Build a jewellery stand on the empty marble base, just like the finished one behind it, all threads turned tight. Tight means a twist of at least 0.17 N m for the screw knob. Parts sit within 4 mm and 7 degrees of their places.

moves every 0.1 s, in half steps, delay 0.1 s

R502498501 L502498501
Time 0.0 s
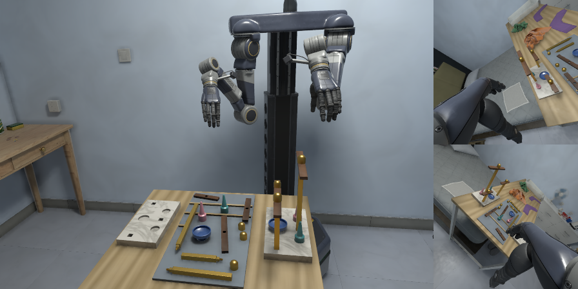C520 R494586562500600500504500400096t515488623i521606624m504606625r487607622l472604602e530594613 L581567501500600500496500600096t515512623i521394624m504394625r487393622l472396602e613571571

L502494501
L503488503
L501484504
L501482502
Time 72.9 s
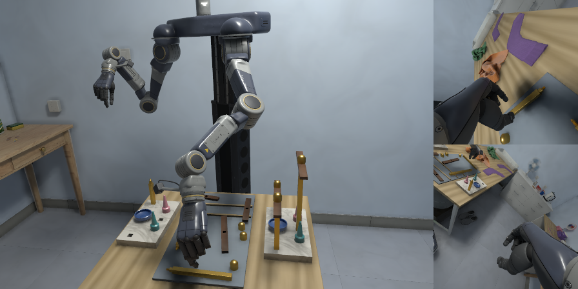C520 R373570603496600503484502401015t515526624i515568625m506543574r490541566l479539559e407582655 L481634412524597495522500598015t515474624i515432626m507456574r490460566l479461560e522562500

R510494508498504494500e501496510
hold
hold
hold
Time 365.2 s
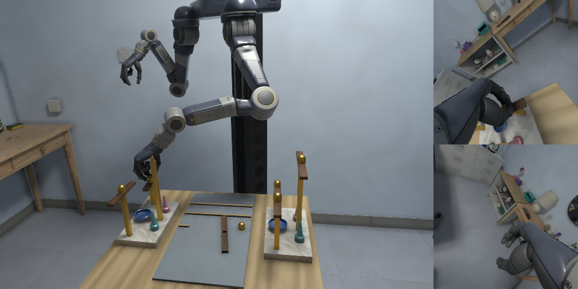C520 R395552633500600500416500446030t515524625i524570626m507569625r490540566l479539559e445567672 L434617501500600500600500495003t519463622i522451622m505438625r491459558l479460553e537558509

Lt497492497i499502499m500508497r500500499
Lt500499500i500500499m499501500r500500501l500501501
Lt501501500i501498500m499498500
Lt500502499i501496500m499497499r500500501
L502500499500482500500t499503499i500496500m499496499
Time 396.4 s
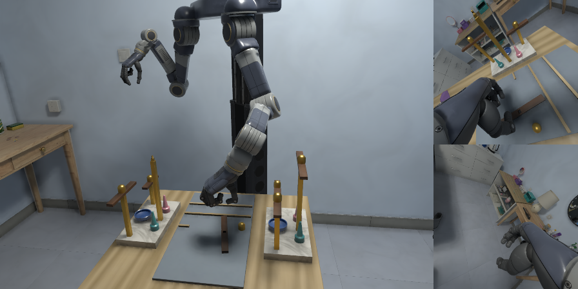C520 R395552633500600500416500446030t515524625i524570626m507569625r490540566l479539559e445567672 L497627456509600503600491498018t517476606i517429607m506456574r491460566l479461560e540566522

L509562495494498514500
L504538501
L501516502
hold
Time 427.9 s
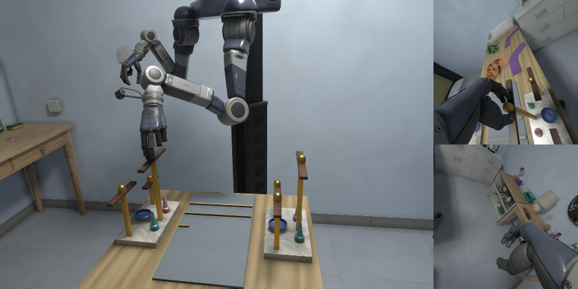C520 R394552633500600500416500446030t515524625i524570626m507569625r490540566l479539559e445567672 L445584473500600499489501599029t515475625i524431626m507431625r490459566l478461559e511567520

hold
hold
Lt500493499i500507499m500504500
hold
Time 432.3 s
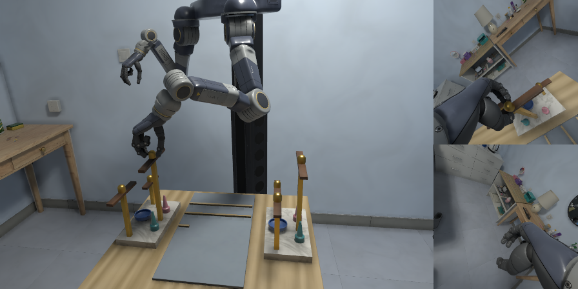C520 R395552633500600500416500446030t515524625i524570626m507569625r490540566l479539559e445567672 L445585473500600500599500488027t515474624i524432625m506432625r490459563l478460557e528561509

L501498502500398500500r500500502
L501500502500398500500l501501501
L501500502500398500500
L501500502499398498500e465502501
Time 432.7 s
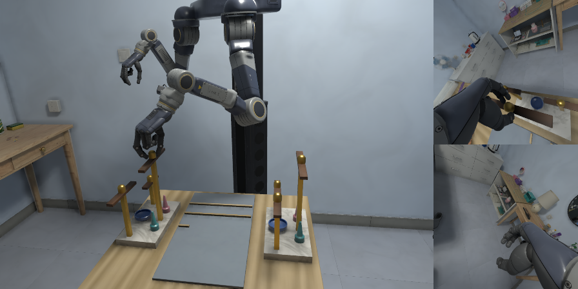C520 R395552633500600500416500446030t515524625i524570626m507569625r490540566l479539559e445567672 L445584473500600500579500561027t515474624i524432625m506432625r490459565l478460559e526569523

L501500502499400498500
L502500499499400498500
L502500499501404498500
L501500502499440498500
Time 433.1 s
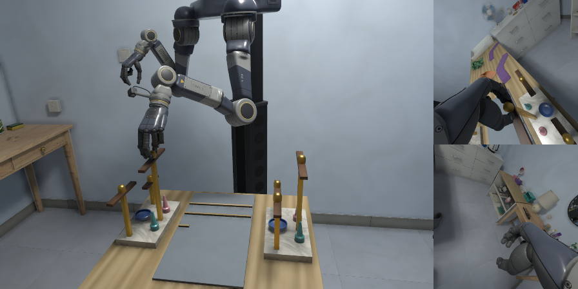C520 R395552633500600500416500446030t515524625i524570626m507569625r490540566l479539559e445567672 L445584473499600500514500599027t515474624i524432625m506432625r490459566l479461559e516569522

hold
hold
hold
hold
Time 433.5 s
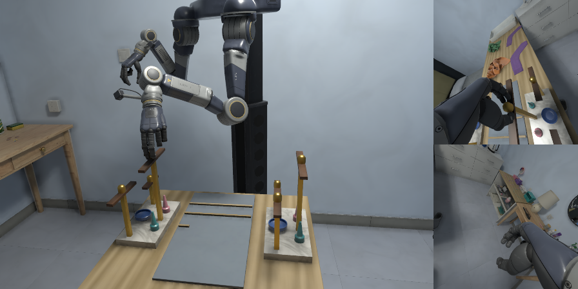C520 R394552633500600500416500446030t515524625i524570626m507569625r490540566l479539559e445567672 L445584473500600499487501599027t515474624i524432625m506432625r490459566l479461559e511567520

Lt500496500i500503500m500504500
Li500504500m500505500
Lt500496500i500504500m500505500
Lt500496500i500504500m500505500
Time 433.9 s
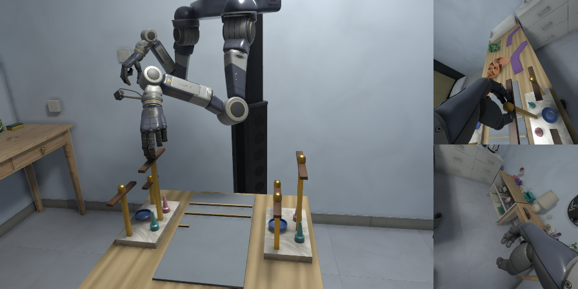C520 R395552633500600500416500446030t515524625i524570626m507569625r490540566l479539559e445567672 L445584473500600500488500599021t515471624i524435625m506436625r490459566l479461559e510567519

Lt500501500i500504500m500501500
L502498499500506500500i500504500
L502500499500542500500i500505500e533508507
L502500501502582501500i500505500
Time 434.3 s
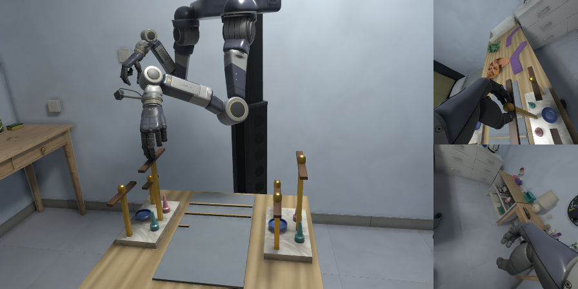C520 R395552633500600500416500446030t515524625i524570626m507569625r490540566l479539559e445567672 L445584473500600500489500599019t515472624i524439625m506437626r490459566l479461559e511567519

L504498501502598501500i500505500
L504498501498600501500t500496499i499501499m500502499
L502498499498602501500t501491498i499502499m500505498r500500498l500500499e542498501
L500498500501602502500t501486496i499504498m500507497r500500497l501500497
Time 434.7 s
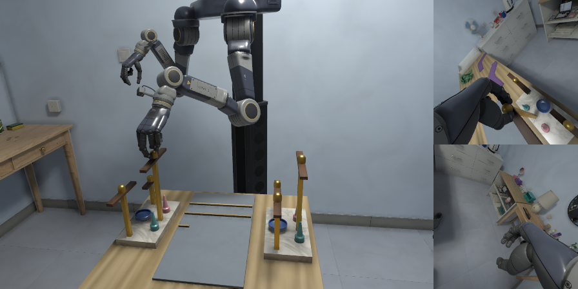C520 R395552633500600500416500446030t515524625i524570626m507569625r490540566l479539559e445567672 L445585473501600500555499584016t515472624i524444625m506437625r490459566l479461559e522570525

L502498499501602502500m500507497
L502498499501602502500t499489497i499503499m499509497r500500497l501500497
L504498499501602502500r500500497
L504498499501602502500t498490498l500500498
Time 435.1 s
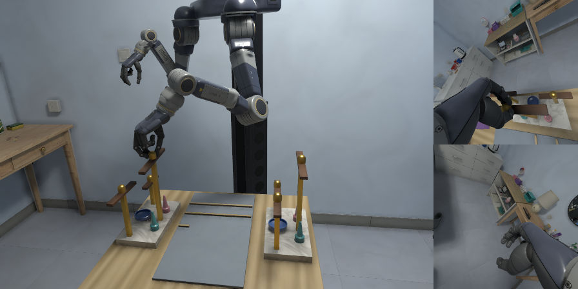C520 R395552633500600500416500446030t515524625i524570626m507569625r490540566l479539559e445567672 L445585474501600500598499521010t517467623i523447624m506438625r490460562l479461556e528565516

L502498501502602499500i500502499r500500497l500500498e481440418
L501496502502602499500t500492497i500502499l500499498
L500496500500602500500t500494498i500503499m500503499r500499497l500499498
L500498500501602502500i500503500l500499498
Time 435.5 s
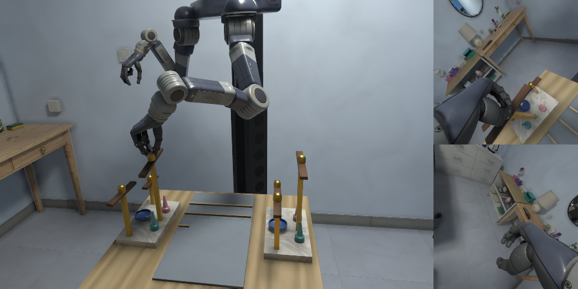C520 R395552633500600500416500446030t515524625i524570626m507569625r490540566l479539559e445567672 L446585473500600500579500438000t517459621i523448623m505446622r490460559l479460553e521550497

L500498500500602500500
L500496500500594500500t499496499i499504499m500501500r500499499l500499499
L498496501500558500500t499496499i499505499l500499499
Li499505498m500501500r499499499l500499499
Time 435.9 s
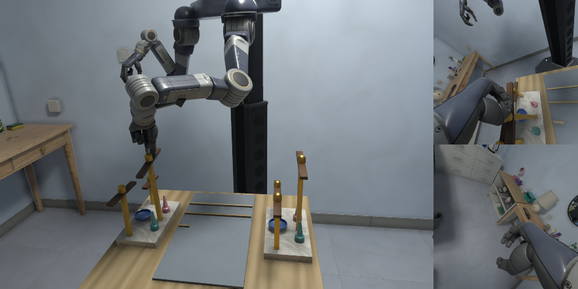C520 R395552633500600500416500446030t515524625i524570626m507569625r490540566l479539559e445567672 L446585473499600500524500403000t518457621i523448624m505448622r490459557l478459552e509540490

L502498501499504498500t499495498i499506498m500502500r499499499
Lt499496499
Lt498508503i500498501m501495503r500500501l500500501
L502500501500500500500t498503503i500501501m501499503r500502510l501503509
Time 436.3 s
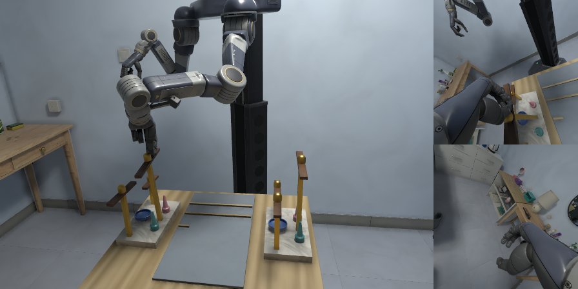C520 R395552633500600500416500446030t515524625i524570626m507569625r490540566l479539559e445567672 L445584473500600500515500401000t517457621i524448625m505449622r490458556l478458551e507538490

Lm501501502
L502500499t499500502r500501507
Lt499501500i499503499m500501499
Lt499496498i499505498m499503498r500500499l500499499
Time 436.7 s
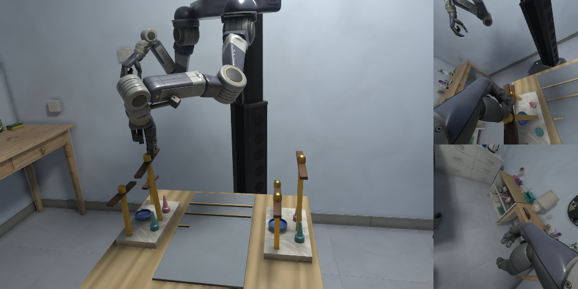C520 R395552633500600500416500446030t515524625i524570626m507569625r490540566l479539559e445567672 L445584474500600500515500401000t516458624i524448626m507448625r490460566l479461559e507538490

Lt499494498i499506498m499504498r500500497l501500497
Lt499496499i499504498m500503499l501500497
Lt499498500i499503499m500502500r500500497l501500497
Lt499499500r500499497
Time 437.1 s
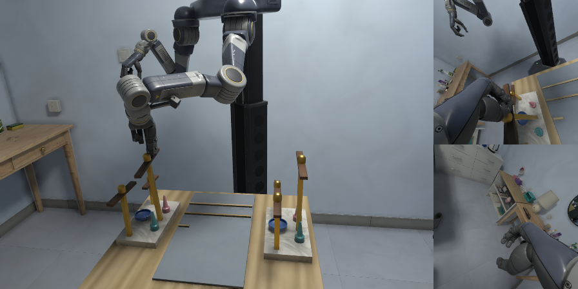C520 R395552633500600500416500446030t515524625i524570626m507569625r490540566l479539559e445567672 L445584473500600500515500401000t516456624i525449626m506449625r490460563l479461557e507538490

Lt499500500i499503500m500502500r500499498l500499499
L500494500m500501499r500499500
L502488499t499500500i499503499r500500501l500500501
L502480501t499500500i499501499r500500502l500500502
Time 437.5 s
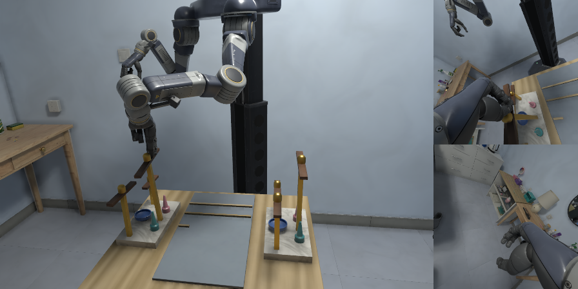C520 R395552633500600500416500446030t515524625i524570626m507569625r490540566l479539559e445567672 L445584473500600500515500401000t516457624i524449626m506449625r490459561l479460555e507538490

L502476501m500501500
L501478502r500500502
L501480502
L501488502l500500501
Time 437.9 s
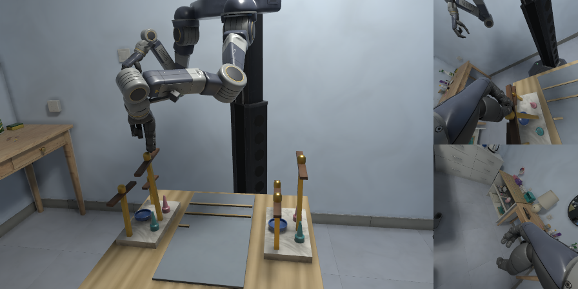C520 R395552633500600500416500446030t515524625i524570626m507569625r490540566l479539559e445567672 L445580473500600500515500401000t515459625i523451625m506449625r490459563l479460557e507537489

hold
L502498501
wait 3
Li501498501
Lt500502500i501495501m500497501r500501501
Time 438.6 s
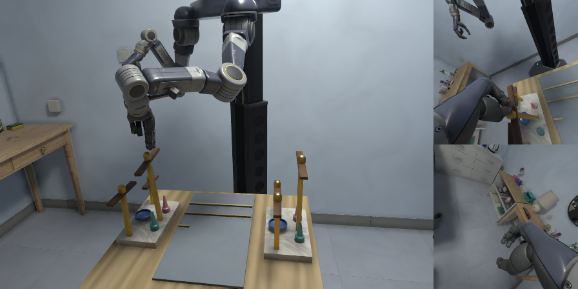C520 R395552633500600500416500446030t515524625i524570626m507569625r490540566l479539559e445567672 L445578473500600500515500401000t515460625i523451625m506450625r490459564l478460558e507536489

Lt500511500i502487502m500487501l501500501
Lt500519500i502480500m501480501r500500502l500500501
Lt500517499i501479499m500482499r500500501
Li499491497l500501501
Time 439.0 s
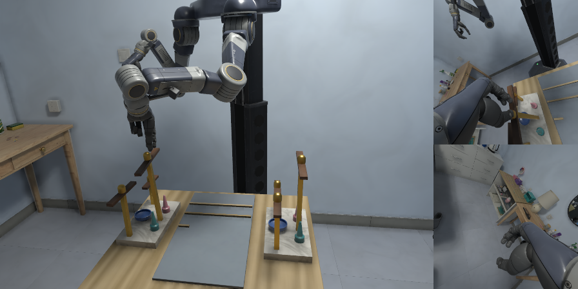C520 R395552633500600500416500446030t515524625i524570626m507569625r490540566l479539559e445567672 L445578473500600500515500401022t515473625i525437627m507434626r490460566l478460559e507536489

Lt500504500i499493499
hold
hold
hold
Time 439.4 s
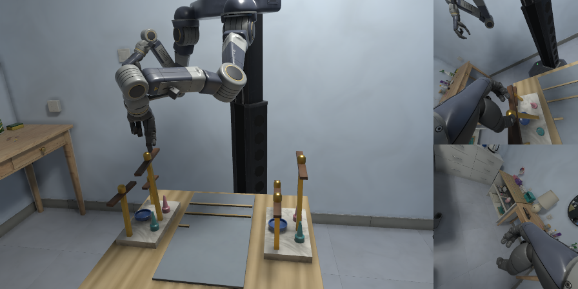C520 R395552633500600500416500446030t515524625i524570626m507569625r490540566l479539559e445567672 L445578473500600500515500401037t515479624i524427625m506427625r490460566l478461560e507536489

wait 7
L494502493
L486506485
L486514487
L492524492
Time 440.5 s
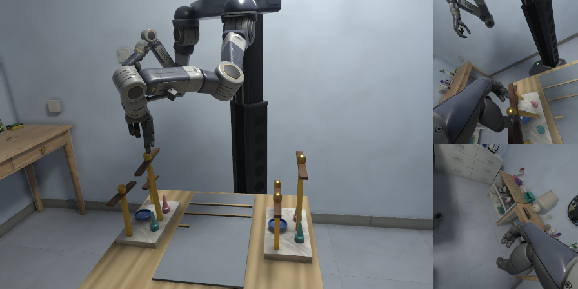C520 R395552633500600500416500446030t515524625i524570626m507569625r490540566l479539559e445567672 L444579471500600500515500401037t515479624i524427625m506427625r490460566l479461560e504535488

L497524497
L501520502
hold
L502502501
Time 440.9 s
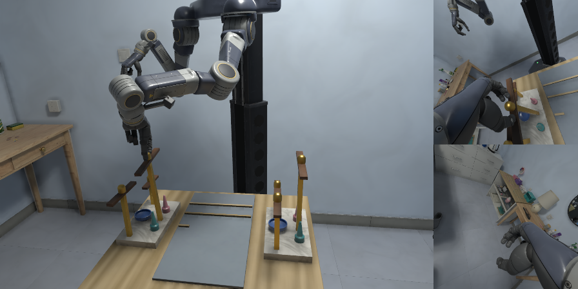C520 R395552633500600500416500446030t515524625i524570626m507569625r490540566l479539559e445567672 L442584470500600500515500401037t515479624i524427625m506427625r490460566l479461560e502535489

hold
hold
Lt500494500i500505500m500504500
Lt500493500
Lt500494500i500506500m500505500
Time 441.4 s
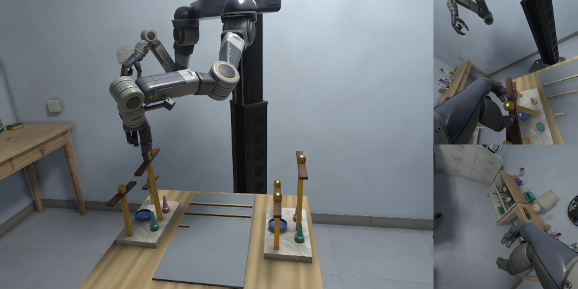C520 R395552633500600500416500446030t515524625i524570626m507569625r490540566l479539559e445567672 L442585470500600500515500401032t515476625i524429626m506429625r490460566l479461560e502535489

Lt500495500i500506500m500505500
Lt500495500i500506500m500504500
Lt500496500i500506500m500505500
Lt500496500m500505500
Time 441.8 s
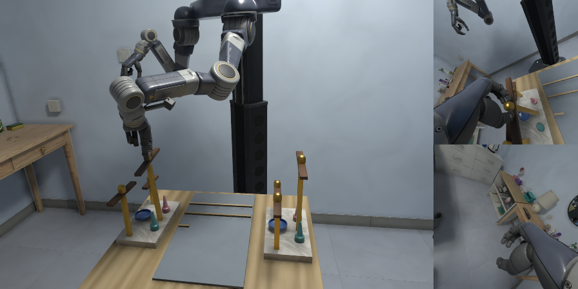C520 R395552633500600500416500446030t515524625i524570626m507569625r490540566l479539559e445567672 L442585470500600500515500401020t515470625i524436626m506435625r490460566l479461560e502535489

Lt500501499i500500499m500505500
Lt500497499i499503499m500501500
Lt501492498i499505499m500501499r500500499l500500499
L505500503r500500497l501500497
L505498505
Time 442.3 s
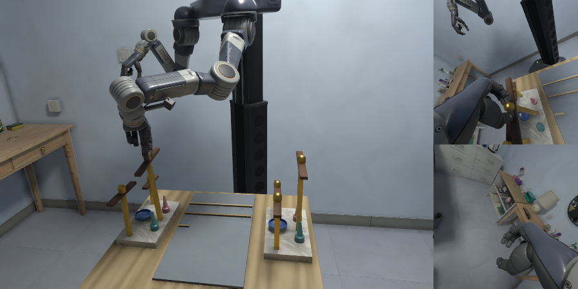C520 R395552633500600500416500446030t515524625i524570626m507569625r490540566l479539559e445567672 L442585470500600500515500401018t515470624i524438626m506438625r490460566l478461560e502535489

L508498506m500502499r500500497l501499497
L508500506r500500497
L508500508l500499498
L511498509r500499498
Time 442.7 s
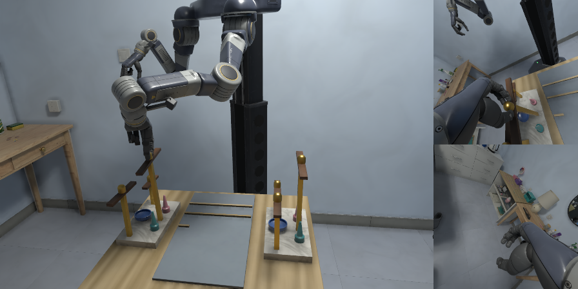C520 R395552633500600500416500446030t515524625i524570626m507569625r490540566l479539559e445567672 L443585471500600500515500401017t515470624i524438626m507438625r490460561l479460556e504537490

L510498508l500499498
L508500506r500499499
L508500506r500499499
hold
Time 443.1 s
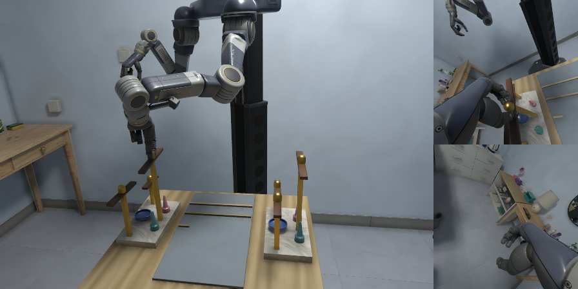C520 R395552633500600500416500446030t515524625i524570626m507569625r490540566l479539559e445567672 L445585473500600500515500401017t515470624i524438626m507438625r490459560l479459554e506538490

L505498503t500492498r500499499
Li499505498
hold
Lt501492498m500503499r499500499l500500499
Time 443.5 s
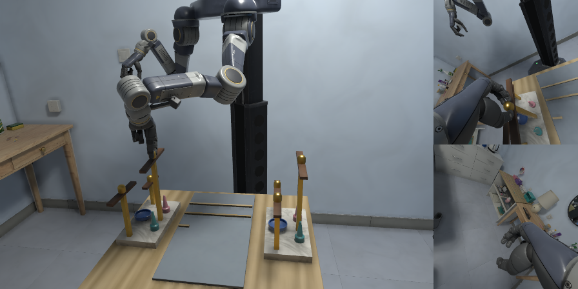C520 R395552633500600500416500446030t515524625i524570626m507569625r490540566l479539559e445567672 L446585473500600500515500401017t515469624i524438626m507438625r490458559l479459553e506538490

Lt501494498i499504499m500502499r500500499
Lt500498500i500501500m500501500l501500500
Lt500501500i500499500m500499500r500500501l500500501
Lt500502500i500498500m500498500r500500501
L501498502500492500500t500503500i500497500m500496500
L501498502500458500500t500504500i500496500m500495500e533520507
L502498501500422500500i500496500m500497500r500500502l500500501
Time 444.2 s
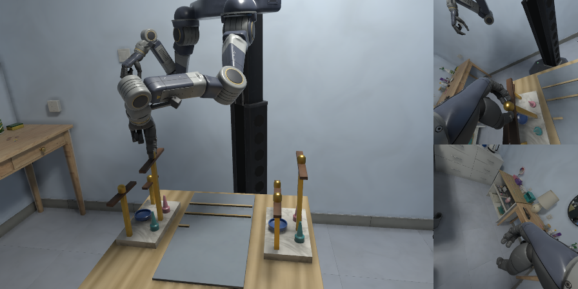C520 R394552633500600500416500446030t515524625i524570626m507569625r490540566l479539559e445567672 L445584473500600500529500404024t514473625i524434626m507433625r490458559l478459554e510540491

L505498503500408500500r500500503l500500502
L505498503500404500500r500500503
L501500502500404500500l500500502e555560555
L499500502500404500500r500500502
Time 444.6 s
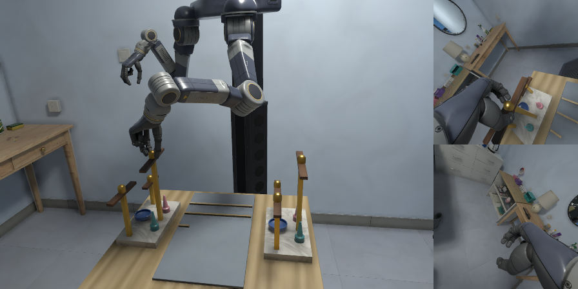C520 R395552633500600500416500446030t515524625i524570626m507569625r490540566l479539559e446567672 L446584473500600500580500440028t514475625i524431626m507432625r490458562l478459555e521551498

L501498502500404500500m500499500l500500502
L501498502500402500500r500500502
L501498502500402500500
L501498504500404500500r500501501l500501501
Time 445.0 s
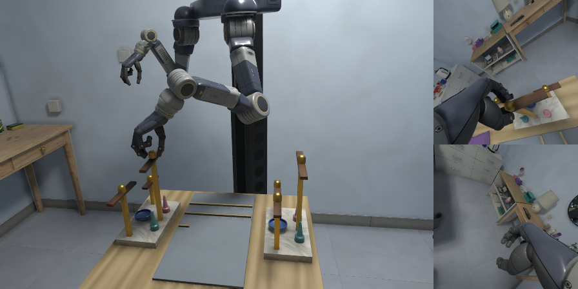C520 R395552633500600500416500446030t515524625i524570626m507569625r490540566l479539559e445567672 L445584473500600500598500520029t514475625i524431626m507431625r490458564l478459558e528565516

L501500502500404500500
L501500502499404498500r500501501e477518531
L502500501499404498500l501501501
L501500502499404498500
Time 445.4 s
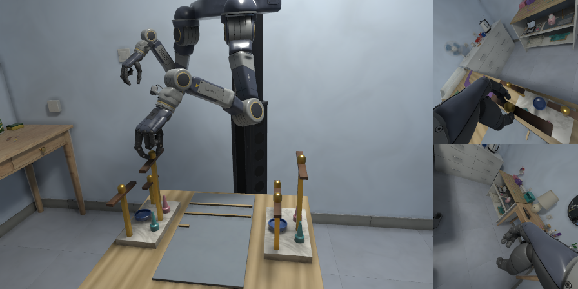C520 R395552633500600500416500446030t515524625i524570626m507569625r490540566l479539559e445567672 L446584473500600500559500581029t514475625i524431626m507431625r490459565l478460559e523570525

L501500502499404498500
L502500499499410498500e449482466
L502500499500444500500
L502498499500480500500
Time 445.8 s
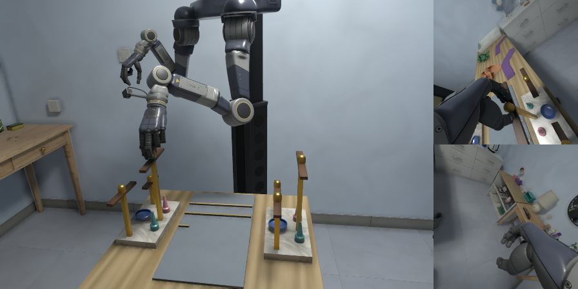C520 R394552633500600500416500446030t515524625i524570626m507569625r490540566l479539559e445567672 L445584473500600500502500600029t514475625i524431626m507431625r490459566l479461559e514568521

hold
hold
L501500502t501495500i500506500m500504500
Lt501494500
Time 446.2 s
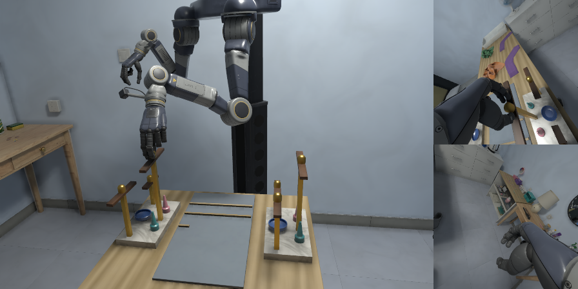C520 R395552633500600500416500446030t515524625i524570626m507569625r490540566l479539559e445567672 L446584473500600500501500600028t514475625i524432626m507431625r490459566l479461559e514568520

L501500502i500507500m500505501
Lt500495500i500507500m500505501
L503500503t500501500i500502500m500505500
L502500501500508500500t500498499i499503499m500502499
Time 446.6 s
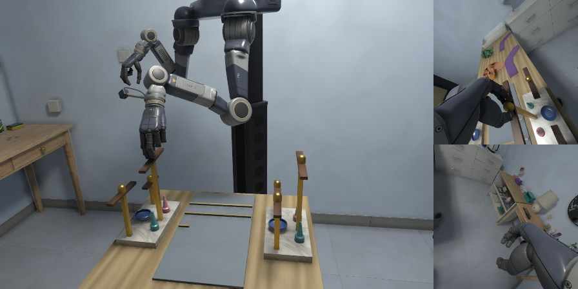C520 R395552633500600500416500446030t515524625i524570626m507569625r490540566l479539559e445567672 L445584473500600500501500600018t515471625i525439626m507438626r490459566l479461559e514568520

L502500501500546500500t501491497i499504498m500503498r500500499l500500499
L502500501500586500500t501485496i499506498m499504498r500500497l500500497
L504500501500604500500t500487497l501500497e553510519
L504498501500608500500t500487497i499507498m500505498r500500497
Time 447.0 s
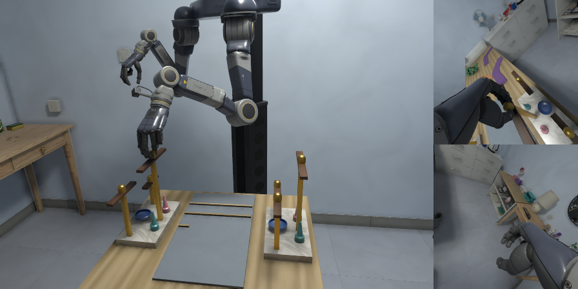C520 R395552633500600500416500446030t515524625i524570626m507569625r490540566l479539559e445567672 L445585473501600500544499590015t516469624i524439626m506438625r490459564l479461557e519570524

L502498499501608502500t500486496i498508498m500506498r500500497l501499498
L499500498501608502500i498509497l500499498
L502498499501608502500r499500497l500500498
L502498501501608502500t500485495l500500498e510452425
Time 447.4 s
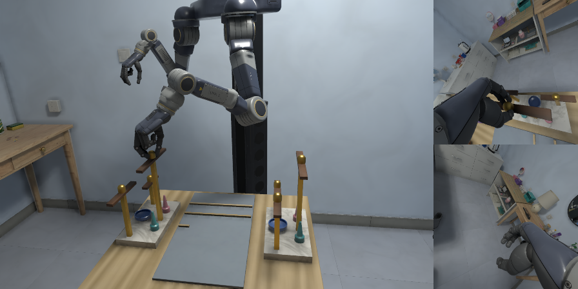C520 R395552633500600500416500446030t515524625i524570626m507569625r490540566l479539559e445567672 L445585473501600500596499529015t515469624i524440626m506439625r491460561l479460555e527568520

L502498499501608502500r500499497l500499498
L504498499500608500500
L502498501500610500500
L501498502500610500500t500486496r500499498l500499499
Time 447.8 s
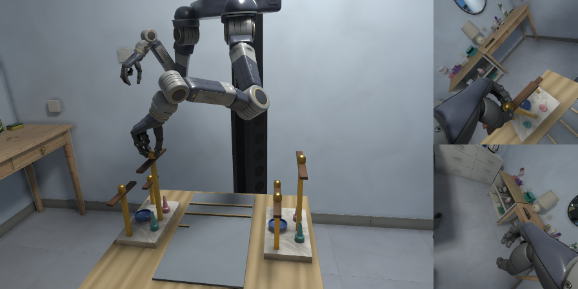C520 R395552633500600500416500446030t515524625i524570626m507569625r490540566l479539559e445567672 L446585473500600499586500449015t515469624i524440626m506438625r490459558l479459552e526556503

L501498502500608500500
L501498502500600500500
L501496502500562500500
hold
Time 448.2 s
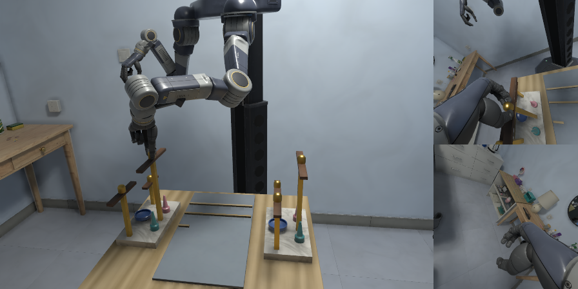C520 R394552633500600500416500446030t515524625i524570626m507569625r490540566l479539559e445567672 L445585473500600500524500403015t515469624i524440626m506438625r490458556l478458551e509540490

L502496501500502500500
hold
L502498501
hold
